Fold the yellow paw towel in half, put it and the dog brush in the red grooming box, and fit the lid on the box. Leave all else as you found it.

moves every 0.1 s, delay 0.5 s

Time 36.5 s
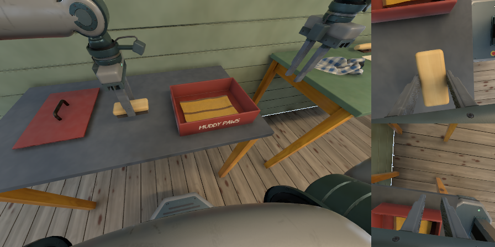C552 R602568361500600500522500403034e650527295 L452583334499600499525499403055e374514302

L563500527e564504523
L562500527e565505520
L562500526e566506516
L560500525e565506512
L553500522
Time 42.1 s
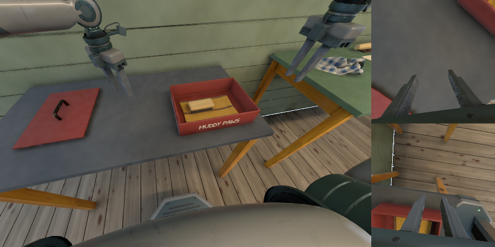C552 R602568361500600500522500403034e650527295 L430585358501600500588500452066e369516298

L427501497500480501500e481509475
L429500497500480501500e484508478
L439500497500479501500e488507484
L449500497500479501500e491505487
L457502497500481501500e494505492
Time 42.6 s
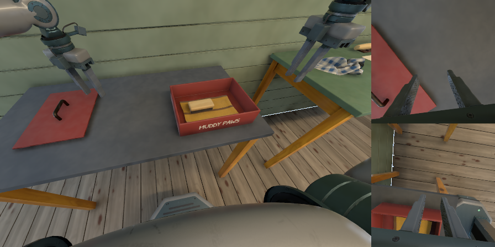C552 R602568361500600500522500403034e650527295 L399586357501600500598499479063e355519284

L460503498500485501500e495505493
L457509498500491501500e494510493
L453516498e494512495
L458524498e494515495
L468527498e495515497
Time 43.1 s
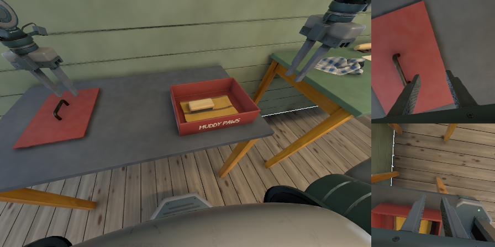C552 R602568361500600500522500403034e650527295 L372586356501600500600499509056e348523274

L482520498e497511499
L492511499e499506500
Le501501501
hold
hold
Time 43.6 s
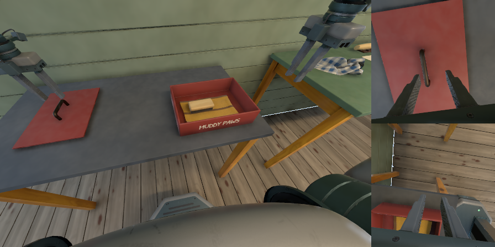C552 R602568361500600500522500403034e650527295 L354591356500600500597500522056e346527271

hold
L500499499
L500501499
L500511499
L500523499
